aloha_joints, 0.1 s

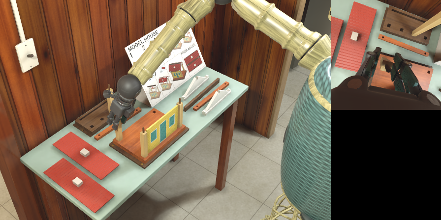R joints 113 15 48 95 88 54 95, 837 -3 136, 35 -10 -93, -28 -96 0, 36. Torso joints 666. Camera 168 1061 1302, 30 -68 -67, -92 -40 0
[1.978, 0.255, 0.838, 1.652, 1.536, 0.949, 1.663, 0.32, 0.666]

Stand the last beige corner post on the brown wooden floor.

[1.984, 0.257, 0.842, 1.654, 1.542, 0.953, 1.659, 0.32, 0.666]
